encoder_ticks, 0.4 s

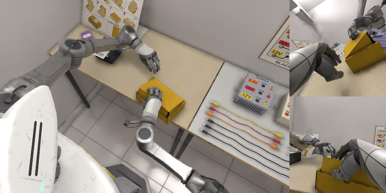R joints 28 30 -79 112 -52 -63 122, 517 49 906, 56 55 -61, 79 -13 60, 40, tips 14 23 134, 25 76 135, 7 81 135, -11 85 131. L joints 61 35 -87 37 -11 77 65, 680 120 875, -13 -52 -84, 9 84 -54, 26, tips 15 -29 134, 25 -71 135, 7 -72 135, -11 -43 71. Torso joints 755. Base. Camera 122 -209 1751, 40 28 -88, 55 -84 -2
2368,2394,1152,3322,1459,1326,3437,40,14,23,134,25,76,135,7,81,135,-11,85,131,2737,2445,1059,2471,1926,2926,2786,26,15,-29,134,25,-71,135,7,-72,135,-11,-43,71,755,0,0,2048

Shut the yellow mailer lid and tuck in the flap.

2358,2375,1149,3362,1536,1256,3358,62,13,13,134,25,88,136,6,94,135,-11,95,131,2620,2658,1196,2844,1925,2649,2797,26,16,-30,134,25,-71,135,7,-71,135,-11,-44,71,755,0,0,2048
